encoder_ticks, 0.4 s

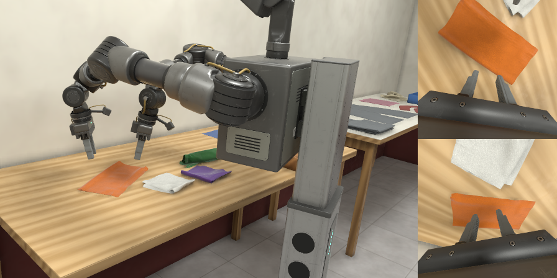R joints 97 3 -103 97 -70 -6 148, 512 15 894, 18 13 -98, -58 81 0, 39. L joints 101 -1 -136 50 -57 50 4, 638 113 896, -18 -13 -98, -58 81 0, 40. Torso joints 703. Base. Camera -280 1061 1346, 42 -86 -28, -89 -46 7
3147,2081,878,3150,1252,1983,3733,39,3200,2032,499,2617,1399,2618,2093,40,703,0,0,2048

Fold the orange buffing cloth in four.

3108,2009,865,3050,1230,1963,3868,39,3161,1973,471,2569,1399,2617,1954,40,704,0,0,2048
